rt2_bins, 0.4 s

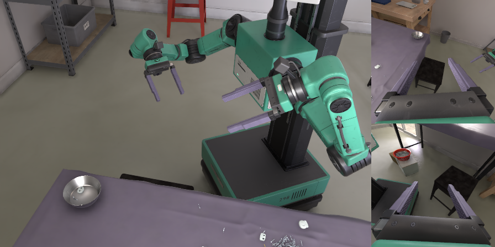R 401 -55 650, -11 85 -52, 99 12 -2, 80. L 364 335 862, 80 -34 -49, -25 -94 23, 80. Camera 676 917 1402, -24 -71 -66, -94 33 0

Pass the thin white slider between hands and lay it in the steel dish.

0 129 128 122 128 128 128 0 128 128 123 128 128 128 0
